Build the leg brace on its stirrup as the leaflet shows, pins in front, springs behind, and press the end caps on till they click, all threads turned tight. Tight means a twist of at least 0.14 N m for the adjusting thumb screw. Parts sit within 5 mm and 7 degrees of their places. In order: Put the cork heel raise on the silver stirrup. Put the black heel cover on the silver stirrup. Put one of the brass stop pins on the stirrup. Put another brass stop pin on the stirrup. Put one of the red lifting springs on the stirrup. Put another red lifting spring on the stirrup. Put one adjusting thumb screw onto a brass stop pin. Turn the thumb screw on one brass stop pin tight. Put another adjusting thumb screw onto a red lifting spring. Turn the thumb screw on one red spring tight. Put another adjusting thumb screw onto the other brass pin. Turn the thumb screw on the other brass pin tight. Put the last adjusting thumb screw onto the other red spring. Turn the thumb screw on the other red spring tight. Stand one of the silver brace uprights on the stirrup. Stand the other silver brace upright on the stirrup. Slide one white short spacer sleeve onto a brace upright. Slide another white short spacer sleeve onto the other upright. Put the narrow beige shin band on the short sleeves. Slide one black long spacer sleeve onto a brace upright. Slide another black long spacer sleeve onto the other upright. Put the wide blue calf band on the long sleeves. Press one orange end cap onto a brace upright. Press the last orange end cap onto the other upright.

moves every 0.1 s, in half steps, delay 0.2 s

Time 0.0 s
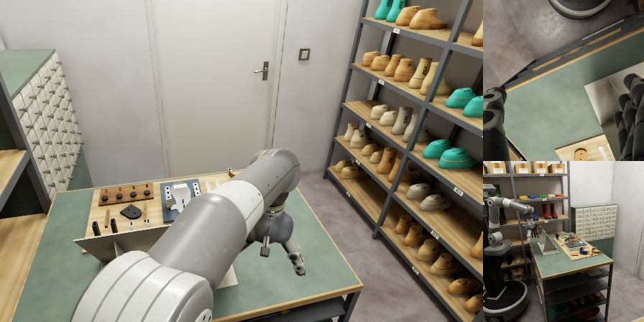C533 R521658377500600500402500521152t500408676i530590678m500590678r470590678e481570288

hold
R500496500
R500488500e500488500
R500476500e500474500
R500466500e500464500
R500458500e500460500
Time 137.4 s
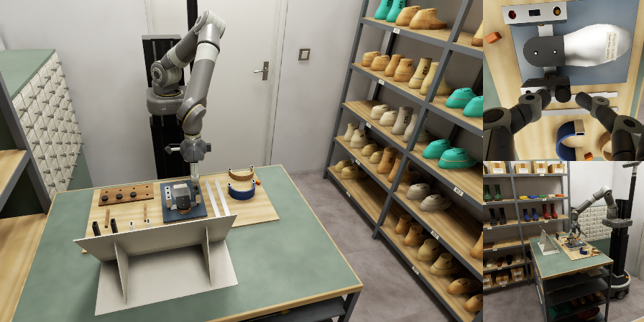C533 R461680495500600500485500599033t500471676i530622659m500527678r470624657e470555577

R428490501500462500500
R416504504500442500500i500503497
R416510504500424500500t500499500m500501500
R423514503500414500500
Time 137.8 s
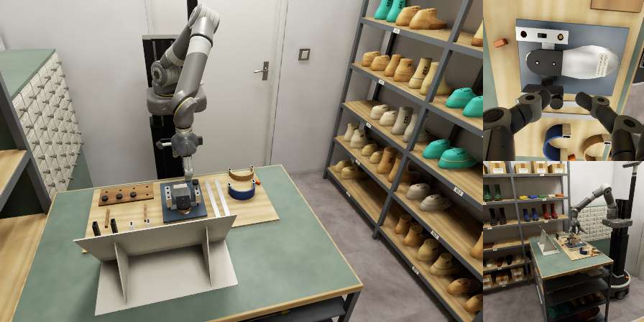C533 R449676495500600500462500592033t500471676i530623659m500527678r470625657e461549574

R432514503500408500500
R438514503500406500500
R440516503500408500500
R443518503500408500500
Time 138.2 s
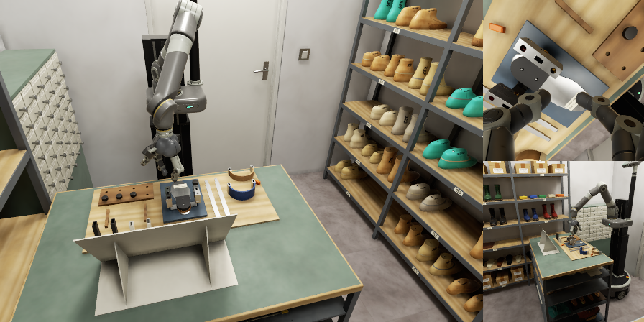C533 R433679496500600500412500548034t500470676i530622659m500528678r470625657e446545569

R443518501500406500500
R440520503500408500500
R436524505500408500500
R429528503500412500500
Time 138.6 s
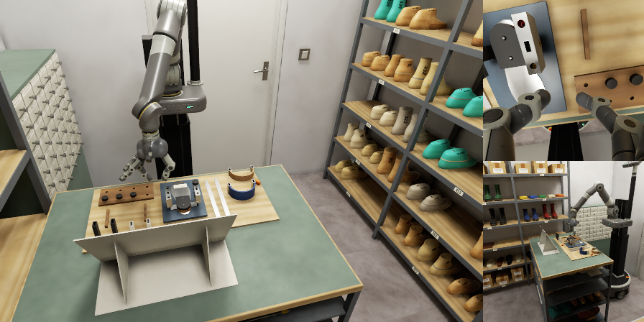C533 R420683496500600500403500477035t500470676i530622659m500528678r470625657e432544564

R423534503500420500500
R425544504500438500500
R435548503500456500500
R457542501500474500500
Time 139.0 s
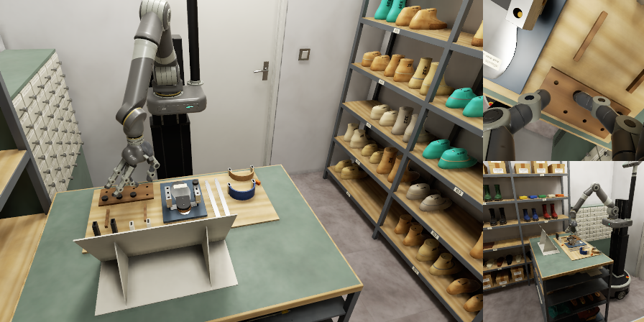C533 R404690497500600500436500423035t500470676i530622659m500528678r470625657e417546558

R479532501500488500500
R493516501
R500504500
R501500501499500501500
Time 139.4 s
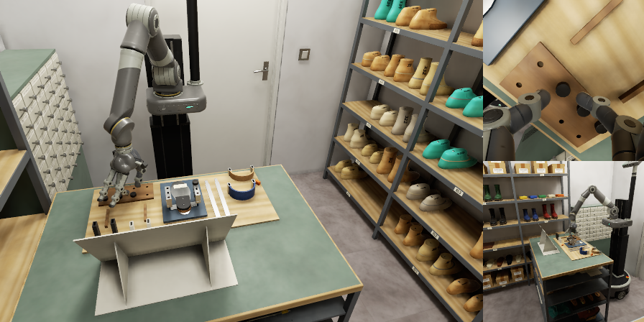C533 R396699497500600501451501413035t500470676i530622659m500528678r470625657e412551554

hold
hold
R500510500
R499522501
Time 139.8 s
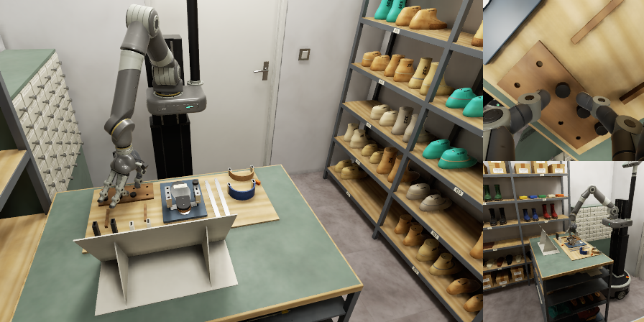C533 R396699497500600500451500413035t500470676i530622659m500528678r470625657e412550554

R500528500
R500524500
R500514500
hold
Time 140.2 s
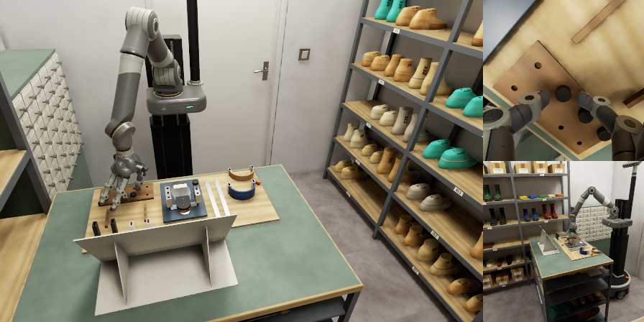C533 R396704497500600500451500413035t500470676i530622659m500528678r470625657e412554551

hold
Rt500504500i500502498m500496500
Rm500495500
Rt500504500
Rt500504500i500503497m500495500
Rt500504500m500495500
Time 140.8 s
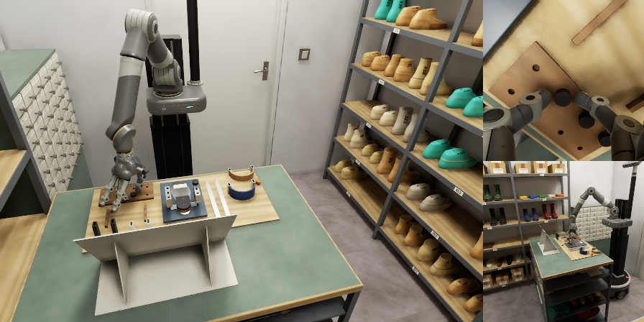C533 R396705497500600500451500413028t500473676i530621660m500524678r470625657e411554551

Rt500504500m500495500
Rt500501500m500495500
Rt500501500m500497499
Rt500504498i500501499m500493497r500497502
Rt500508497i500497503m500489495r500493506
Ri500493505r500492507
Rt500508498i500492506m500489496r500492506
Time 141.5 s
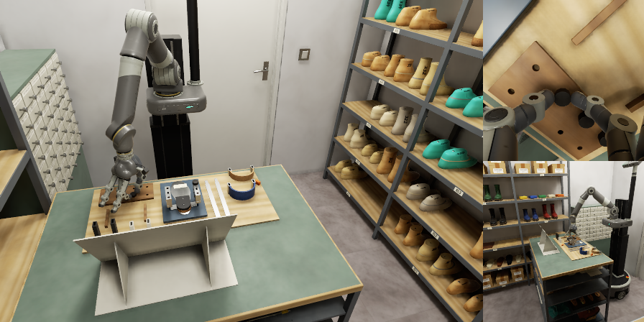C533 R396705497500600500451500413020t500476676i530620661m500519678r470623659e412554551

Ri500492506r500492506
Ri500492505r500492506
Ri500493504r500492505
R499498501i500497502r500492505
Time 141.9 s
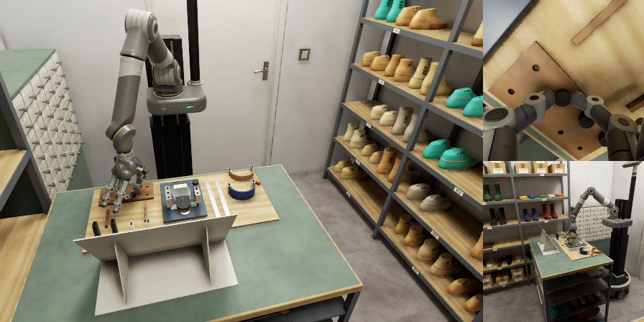C533 R396705497500600500451500413019t500476676i530612668m500519678r470613666e412554551

R500486500i500494503r500496503
R501470499500498500500i500494503r500495503
R508446500500488500500i500496502
R517428498501476499500i500496502r500499500
